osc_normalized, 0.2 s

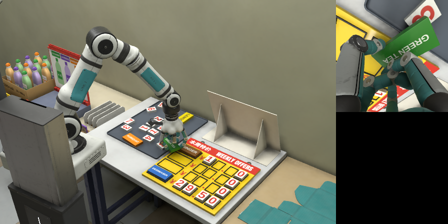R 438 -267 57, 1 -1 -100, 86 -52 1, 52, tips 0 -31 148, -14 4 118, 21 29 148, -20 29 148, 20 7 91. Base. Camera -870 -1069 1173, 72 45 -52, 51 -86 -4

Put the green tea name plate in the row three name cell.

[-0.260, -0.180, 0.001, 0.002, 0.004, 0.275, 0.53, 0.000, 0.000, 0.000, 0.000, 0.000, 0.000, 0.000, 0.000, 0.000, 0.000, 0.000, 0.000, 0.000, 0.000, 0.000, 0.000, 0.000, 0.000]
